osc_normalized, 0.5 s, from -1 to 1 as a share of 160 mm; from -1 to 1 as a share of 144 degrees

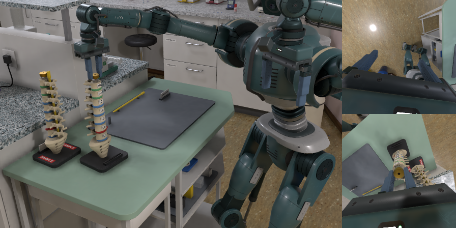R 595 -301 1152, 1 0 -100, 96 28 1, 26. L 323 334 1261, 0 0 -100, 0 -100 0, 110. Base. Camera 954 999 1639, -40 -80 -44, -89 46 -2

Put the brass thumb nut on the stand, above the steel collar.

[-0.009, 0.006, -0.002, 0.004, 0.002, -0.412, 0.58, 0.000, 0.000, 0.000, 0.000, 0.000, 0.000, -1.00, 0.000, 0.000, 0.000]
